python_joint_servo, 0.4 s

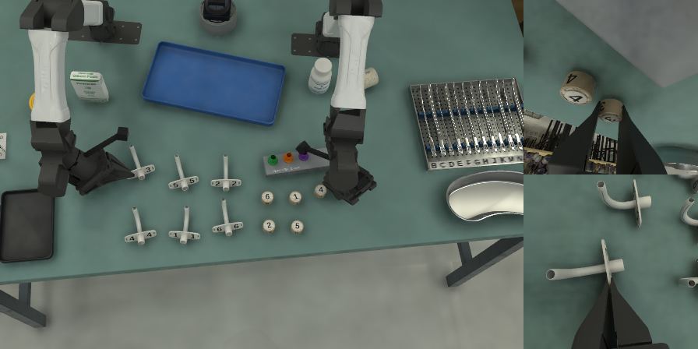R joints 0 38 90 47 55 62, 467 -172 18, 7 58 -81, 86 38 34, 2. L joints 0 24 101 33 109 39, 480 332 14, 35 33 -88, -68 73 1, 27. Camera 997 112 1341, -38 2 -92, -5 100 4
right.servo_j([-0.005, 0.661, 1.573, 0.826, 0.955, 1.078])
right.gripper.move(0.002)
left.servo_j([-0.008, 0.422, 1.763, 0.580, 1.899, 0.673])
left.gripper.move(0.027)

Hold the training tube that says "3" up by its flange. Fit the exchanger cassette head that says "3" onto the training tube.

right.servo_j([0.007, 0.636, 1.536, 0.908, 0.953, 1.049])
right.gripper.move(0.000)
left.servo_j([-0.010, 0.379, 1.703, 0.698, 1.824, 0.664])
left.gripper.move(0.017)
